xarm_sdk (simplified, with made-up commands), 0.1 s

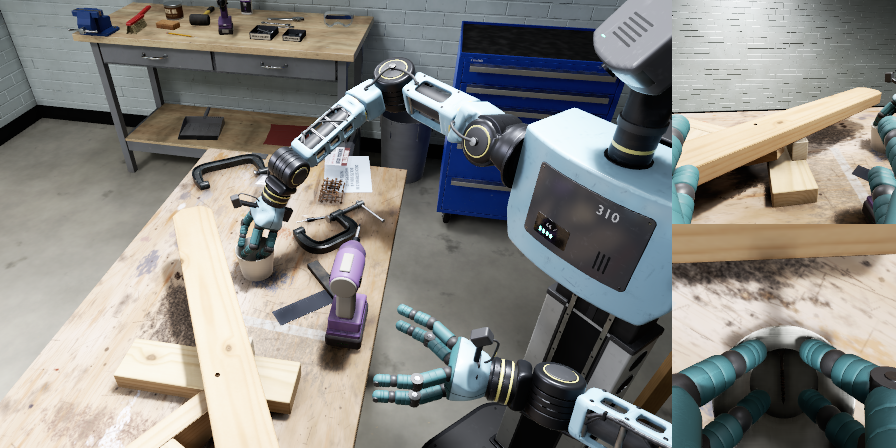R 474 -526 973, 45 -11 -89, -24 -97 0, 20, tips 18 -18 131, 19 17 131, -19 17 131, -19 -17 131. L 464 -26 1130, 61 -79 0, -79 -61 0, 112, tips 19 66 131, 19 -66 131, -19 -66 131, -19 66 131. Camera 788 322 1734, -43 -66 -62, -84 54 0
right.set_servo_cartesian([474.3, -526.1, 972.6, -180.0, -27.6, -14.0])
right.set_gripper_position(148)
right.move_thumb(18.4, -18.2, 131.5)
right.move_index(18.6, 17.5, 131.2)
right.move_middle(-18.6, 17.1, 131.1)
right.move_ring(-18.6, -17.1, 130.8)
left.set_servo_cartesian([463.9, -26.5, 1130.3, 132.0, -89.7, -4.3])
left.set_gripper_position(850)
left.move_thumb(18.6, 66.0, 131.1)
left.move_index(18.6, -66.4, 130.9)
left.move_middle(-18.6, -66.1, 131.0)
left.move_ring(-18.6, 66.0, 131.1)

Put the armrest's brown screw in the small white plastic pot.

right.set_servo_cartesian([469.2, -525.6, 1024.0, -179.9, -28.0, -14.0])
right.set_gripper_position(0)
right.move_thumb(18.4, -8.2, 127.5)
right.move_index(18.6, 3.5, 126.2)
right.move_middle(-18.6, 2.1, 126.1)
right.move_ring(-18.6, -2.1, 125.8)
left.set_servo_cartesian([464.2, -27.2, 1130.5, 128.1, -89.7, -0.4])
left.move_thumb(18.6, 66.1, 131.0)
left.move_index(18.6, -67.1, 130.0)
left.move_ring(-18.6, 66.2, 131.0)
